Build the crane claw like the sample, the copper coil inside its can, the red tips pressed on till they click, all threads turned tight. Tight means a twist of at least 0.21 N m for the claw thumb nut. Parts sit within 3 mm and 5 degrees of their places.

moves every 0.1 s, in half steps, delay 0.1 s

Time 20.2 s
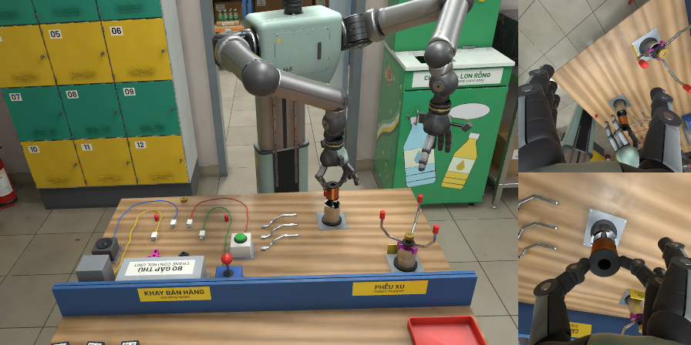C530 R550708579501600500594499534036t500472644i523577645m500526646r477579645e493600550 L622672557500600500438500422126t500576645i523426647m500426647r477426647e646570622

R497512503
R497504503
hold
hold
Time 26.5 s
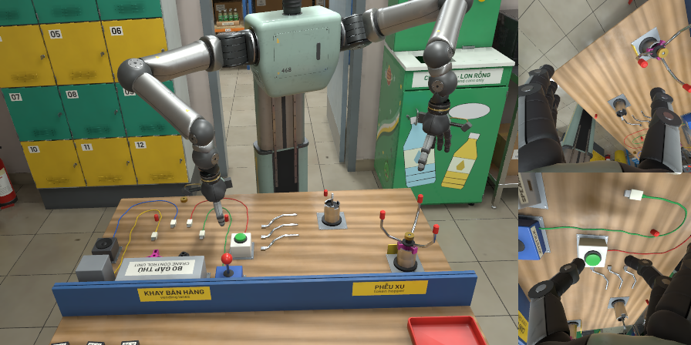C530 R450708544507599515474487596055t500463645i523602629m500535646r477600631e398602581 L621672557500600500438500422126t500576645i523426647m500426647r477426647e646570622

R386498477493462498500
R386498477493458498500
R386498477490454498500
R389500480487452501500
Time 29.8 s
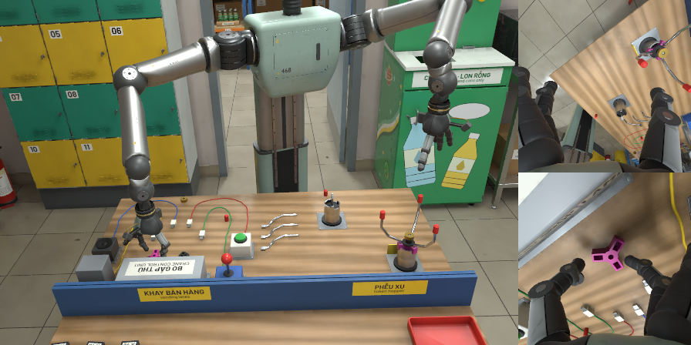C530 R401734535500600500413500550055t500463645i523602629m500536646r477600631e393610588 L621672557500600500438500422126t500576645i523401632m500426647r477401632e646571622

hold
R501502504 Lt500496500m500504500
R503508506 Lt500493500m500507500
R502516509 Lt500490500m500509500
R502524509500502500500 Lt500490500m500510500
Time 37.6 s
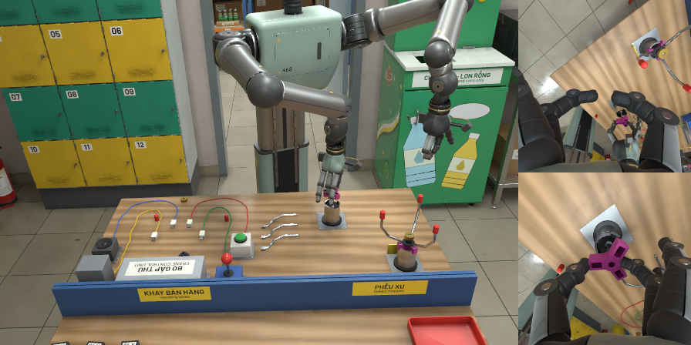C530 R551714582499600498450498413035t500472644i523577645m500525646r477578645e496609551 L621672557500600500438500422016t500518629i523398630m500484630r477398630e646570622

R499510501
R499510501
R497510503
R496510501
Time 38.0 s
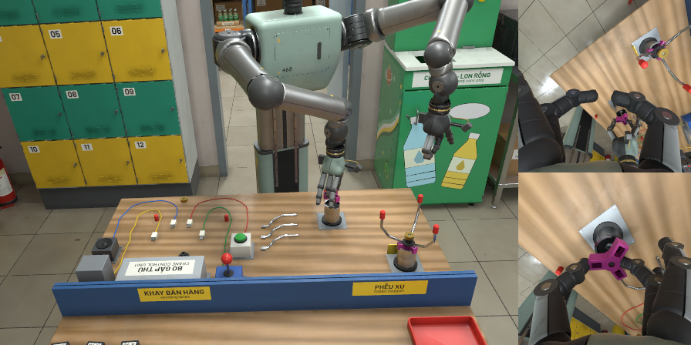C530 R551717582499600498450498413035t500472644i523577645m500525646r477578645e496611551 L621672557500600500438500422016t500518629i523398630m500484630r477398630e646570622

R497510500
R499510501
R497510503
R496508501
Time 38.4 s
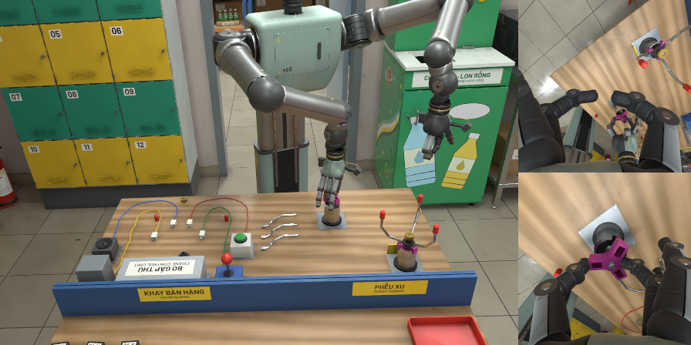C530 R551719582499600498450498413035t500472644i523577645m500525646r477578645e497613552 L621672557500600500438500422016t500518629i523398630m500484630r477398630e646570622

R497506500
R499506501
hold
hold
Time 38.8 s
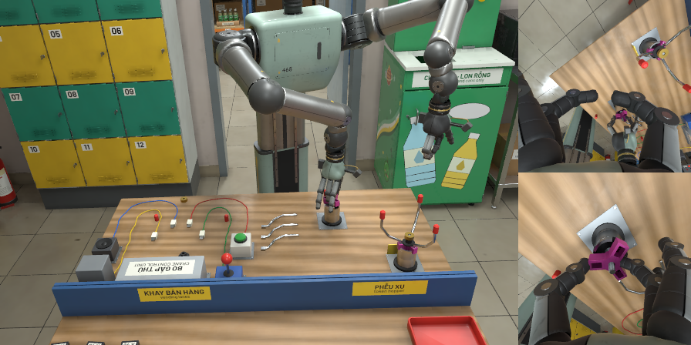C530 R551721582499600498450498413035t500472644i523577645m500525646r477578645e497614552 L621672557500600500438500422016t500518629i523398630m500484630r477398630e646570622

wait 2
R499502501501502499500
R499506501
R496508501
R496508501
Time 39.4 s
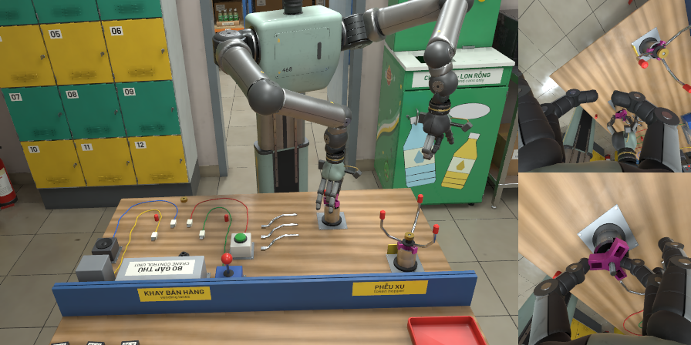C530 R551722582499600499449499414035t500472644i523577645m500525646r477578645e496614552 L621672557500600500438500422016t500518629i523398630m500484630r477398630e646570622

R499510501
R499508501
R496506501
R496504501
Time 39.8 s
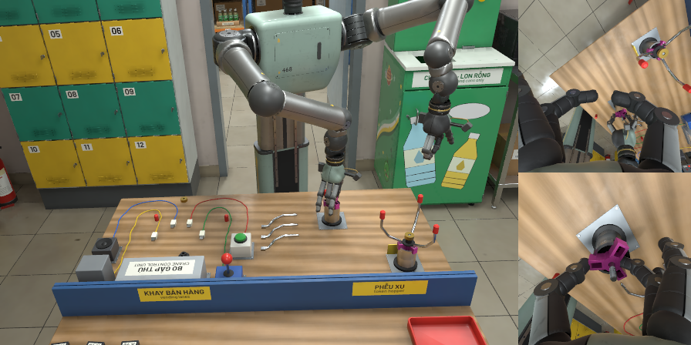C530 R551724582499600499449499414035t500472644i523577645m500525646r477578645e496616552 L621672557500600500438500422016t500518629i523398630m500484630r477398630e646570622

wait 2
Rt500515495m500477492 L496498501
R499498501t500499500m500499500
Rm500500501
Rm500501500
Rt500500499
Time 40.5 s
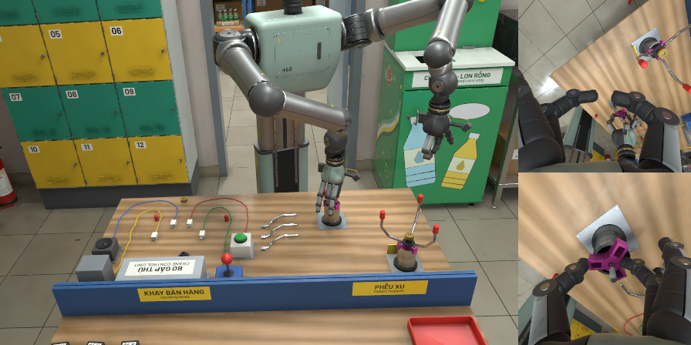C530 R551724582499600499449499414039t500470644i523577645m500526646r477578645e496616552 L621672557500600500438500422016t500518629i523398630m500484630r477398630e646570621

Rt500499500m500501500
R496492501t500497500m500504500
R496482501
R499466501m500504500
R497450500t500499500i500510495r500510495
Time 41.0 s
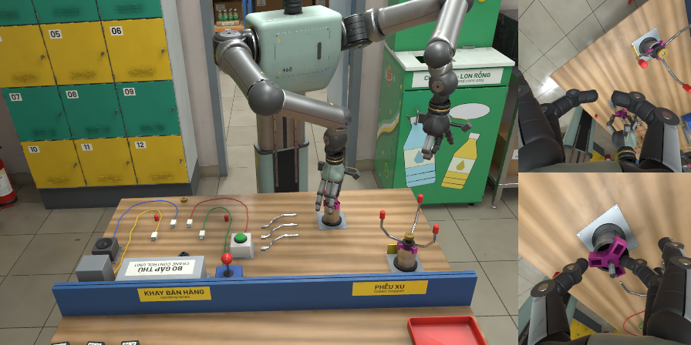C530 R551720582499600499449499414045t500468644i523577645m500530646r477578645e496613551 L621672557500600500438500422016t500518629i523398630m500484630r477398630e646570621

R488428492499504501500i500514492r500514492
R475416482497510503500i500517490r500514492e478436488
R458428466493524507500i500515490r500513492e478422491 Le499506496
R443444450490538509500t500500501i500512492r500510493e473426495
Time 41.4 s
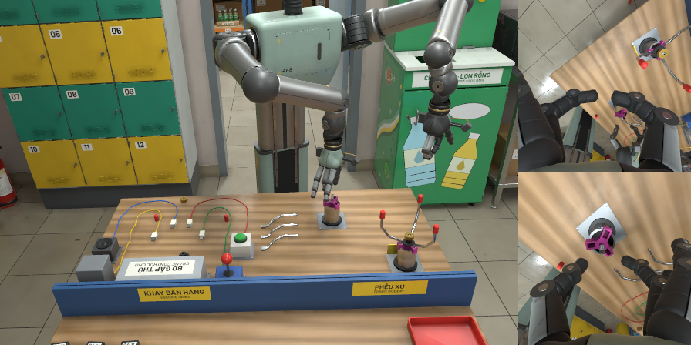C530 R546705577497600496441495419046t500467644i523595635m500531646r477594636e492600549 L621672557500600500438500422016t500518629i523398630m500484630r477398630e646570622

R433450436490544507500i500507494r500508494e454424494
R425454428491544505500i500504497r500504496e434436493
R423452422491542502500e414456492
R424454420494538500500i500501499r500503497e407468496
